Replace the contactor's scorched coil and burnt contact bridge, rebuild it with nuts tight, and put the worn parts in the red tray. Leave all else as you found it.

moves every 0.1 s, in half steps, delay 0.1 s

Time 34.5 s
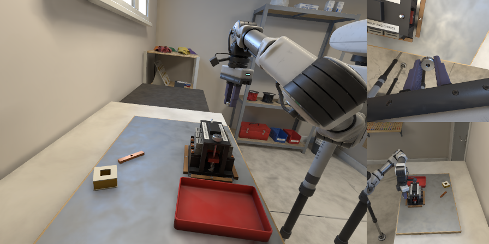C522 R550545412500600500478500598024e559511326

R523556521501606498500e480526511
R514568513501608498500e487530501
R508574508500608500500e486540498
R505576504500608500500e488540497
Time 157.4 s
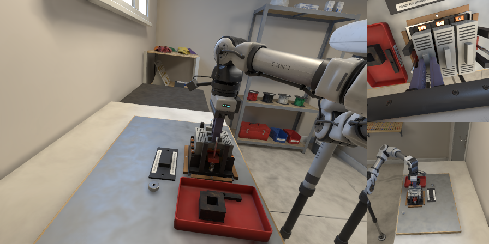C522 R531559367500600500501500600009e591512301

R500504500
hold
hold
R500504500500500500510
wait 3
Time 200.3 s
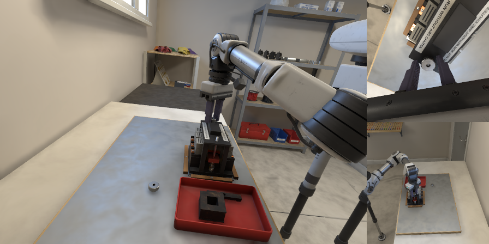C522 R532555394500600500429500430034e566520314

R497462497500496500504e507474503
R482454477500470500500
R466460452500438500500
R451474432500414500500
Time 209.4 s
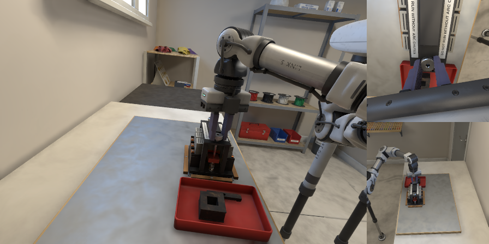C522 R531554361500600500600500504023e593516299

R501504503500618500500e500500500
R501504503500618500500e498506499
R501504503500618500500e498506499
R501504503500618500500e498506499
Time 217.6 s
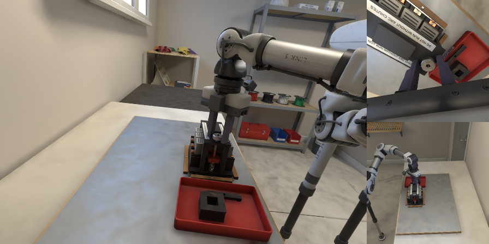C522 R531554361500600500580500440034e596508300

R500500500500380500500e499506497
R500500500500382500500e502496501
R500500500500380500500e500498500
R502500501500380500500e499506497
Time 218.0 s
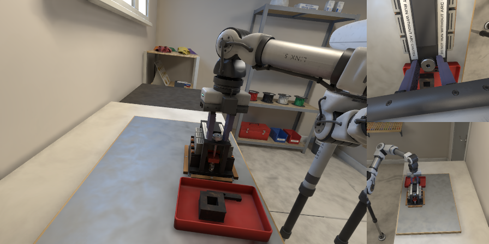C522 R531554361500600500597500525034e597507301

R500500500500382500500e502498501
R500500500500382500500e502498501
R500500500500380500500e501502498
R500500500500380500500e500500500
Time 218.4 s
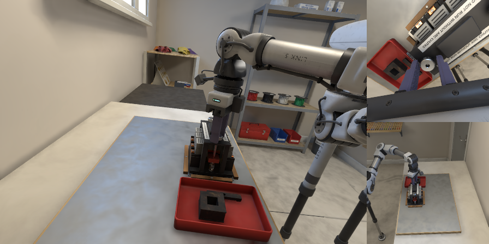C522 R531554361500600500542500591034e597507300

R500500500500380500500e499506497
R500500500500380500500e500500500
R500500500500382500500e502496501
R500500500500382500500e498504499
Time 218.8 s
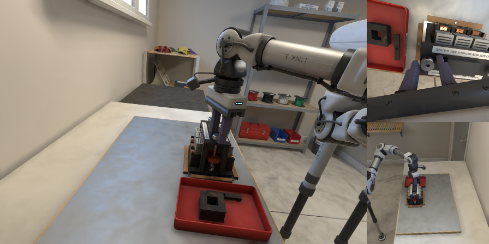C522 R531554361500600500455500589034e597508300

R500500500500380500500e502498501
R500500500500380500500e501496503
R500500500498380499500e496504498
R500500500500388500478e499498502
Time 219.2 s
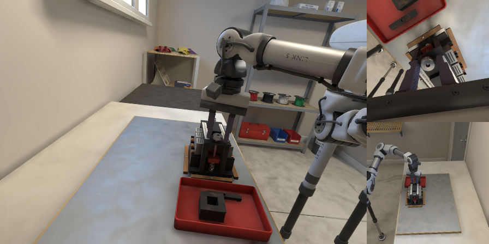C522 R531554361500600500401500510034e597508300

R500500500500430500500
hold
R500500500500496500500
hold
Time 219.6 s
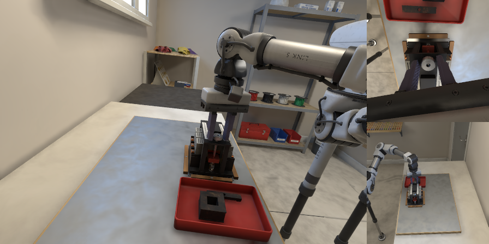C522 R531554361500600500402500479034e597506301

hold
hold
hold
hold
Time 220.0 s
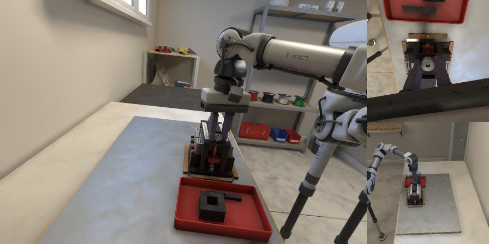C522 R531554361500600500402500479024e597506301

hold
R500500500500550500490
R500500500500600500500
R500500500500618500500e470558489
R500500500500620500500e481538494
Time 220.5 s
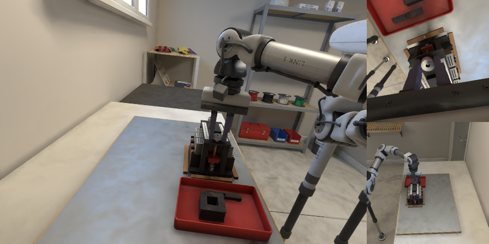C522 R531554361500600500403500526024e595511300

R499500502500620500500e490518498
R499500502500618500500e500498500
R499500502500620500500e498502499
R500500500500620500500e500500500
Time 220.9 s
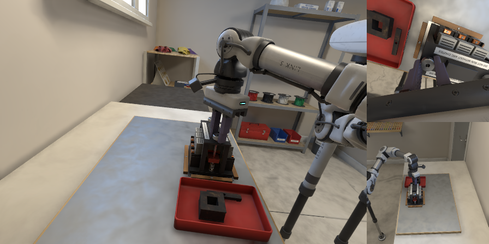C522 R531554361500600500470500595024e593516298

R499500502500620500500e504490502
R499500502500618500500e500498500
R499500502500620500500e500498500
R499500502500620500500e500500500
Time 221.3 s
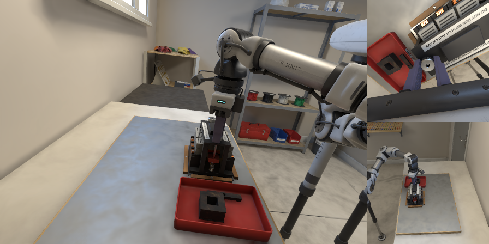C522 R531554361500600500555500583024e593516298

R499500502500620500500e500500500
R499500502500620500500e500498500
R499500502500620500500e498504499
R499500502500620500500e500500500
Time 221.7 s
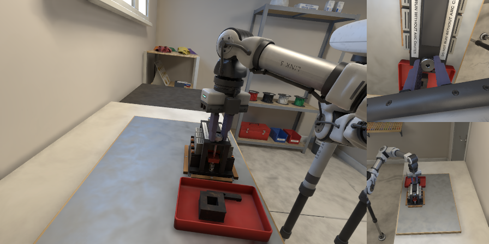C522 R531554361500600500598500520024e593516299

R499500502500620500500e498504499
R499500502500618500500e500498500
R499500502500618500500e500498500
R501500503500620500500e498504499
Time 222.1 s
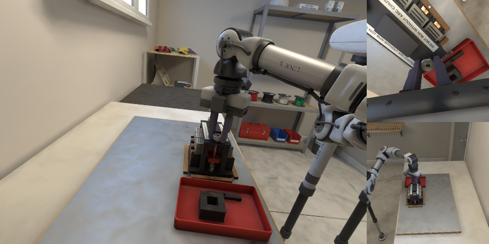C522 R531554361500600500570500429024e593516298

R501500503500620500500e502496501
R501500503500620500500e497502501
R499500502500620500500e500498500
R499500502500612500510e496508498
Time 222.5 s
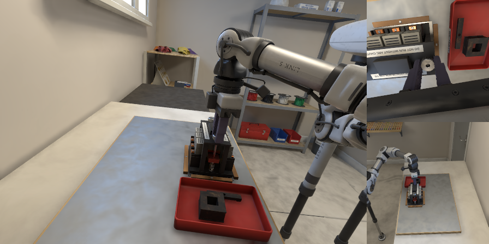C522 R531555361500600500499500400024e593516298

R500500500500570500500
hold
R499500502500504500500
hold
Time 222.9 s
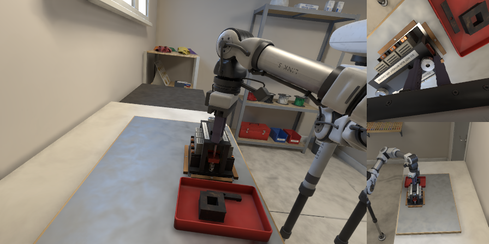C522 R531555361500600500458500409034e592518298

R500500500
R501500498500490500500
R501500498500450500500
R500500500500406500500
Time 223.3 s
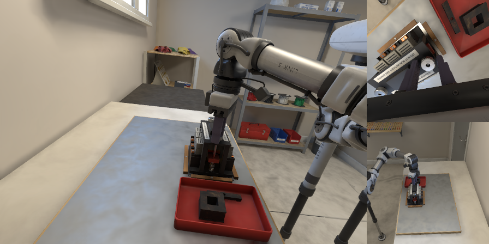C522 R531555361500600500464500407034e592518298

R502498501500384500500e526444511
R500500500500382500500e524450511
R500500500500382500500e513476506
R500500500500380500500e498504499
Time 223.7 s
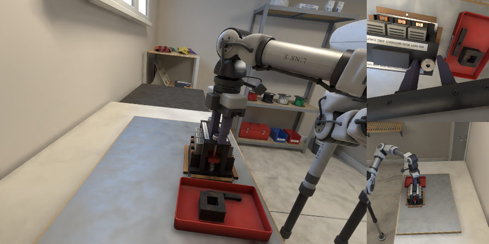C522 R531554361500600500556500417034e597507300

R500500500502380501500e503500499
R500500500502380501500e503500499
R500500500500380500500e496506498
R500500500500382500500e498496504
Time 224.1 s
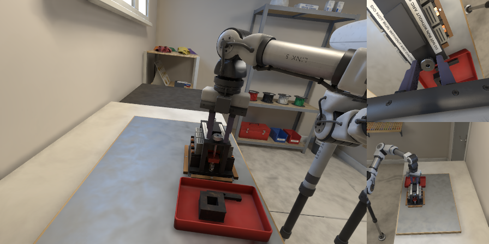C522 R531554361500600500600500492034e596508300

R500500500500382500500e502496501
R502500501500380500500e498506499
R500500500500380500500e499498502
R498500499500380500500e500498500
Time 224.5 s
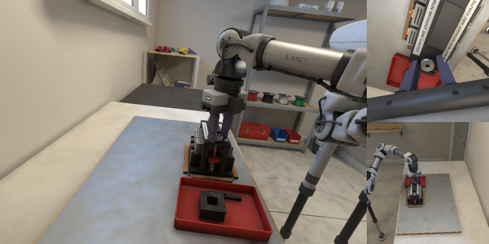C522 R531555361500600500577500564034e597508300

R500500500500382500500e498502499
R500500500500382500500e503500499
R500500500500380500500e500500500
R500500500500380500500e500500500
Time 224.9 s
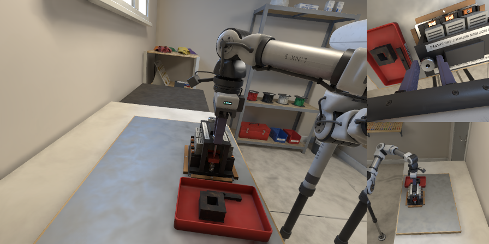C522 R531554361500600500487500599034e597508300

R500500500500380500500e500500500
R500500500500380500500e500500500
R500500500500382500500e502496501
R500500500500382500500e500500500
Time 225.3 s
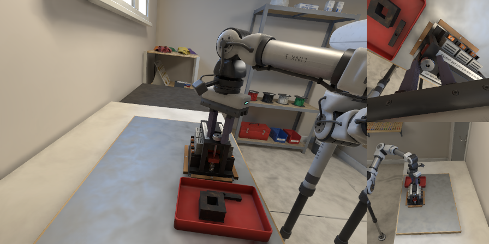C522 R531554361500600500415500552034e597507300

R500500500500380500500e500500500
R500500500500388500478e502498501
R502500501500430500500
hold
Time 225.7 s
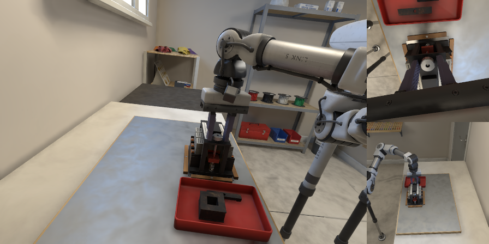C522 R531555361500600500401500483034e597507300

R500500500500496500500
R500500500
hold
R500500500500508500490
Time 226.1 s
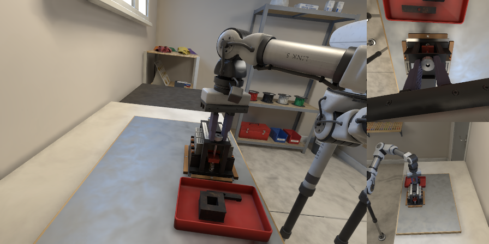C522 R531554361500600500402500479024e597506301

R500500500500550500500
R500500500500596500500e477548488
R500500500500616500500
R500500500500618500500e483534495
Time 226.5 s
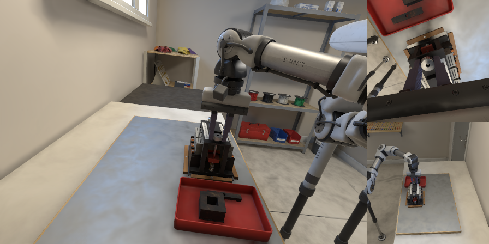C522 R531555361500600500407500536024e594514299

R500500500500618500500e490518498
R500500500500620500500e497502501
R498500499500620500500e501492503
R497500501500620500500e499496502
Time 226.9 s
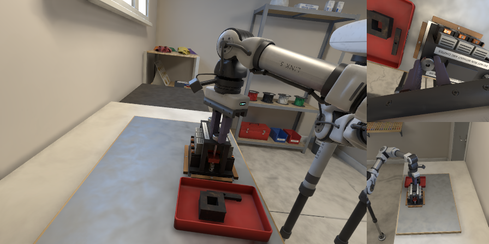C522 R531555361500600500470500595024e593516298

R497500501500620500500e502494501
R497500501500620500500e498504499
R499500502500618500500e500500500
R499500502500618500500e498502499
